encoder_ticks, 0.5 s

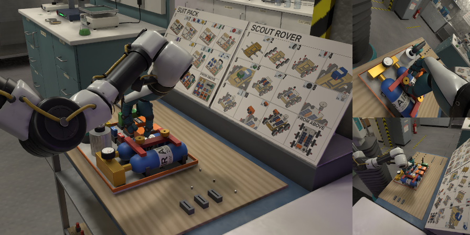R joints 27 34 83 70 -103 -71, 470 -353 101, 0 0 -100, 20 98 0, 33, tips 15 23 125, 24 71 125, 7 71 125, -10 40 66, -22 40 59. Torso joints 445. Base. Camera -265 -833 535, 81 41 -42, 45 -89 0
2359,2435,2992,2843,881,1235,33,15,23,125,24,71,125,7,71,125,-10,40,66,-22,40,59,445,0,0,2048

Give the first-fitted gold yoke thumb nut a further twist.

2349,2420,2960,2821,902,1200,33,15,24,125,24,71,125,7,71,125,-10,40,66,-21,40,59,445,0,0,2048
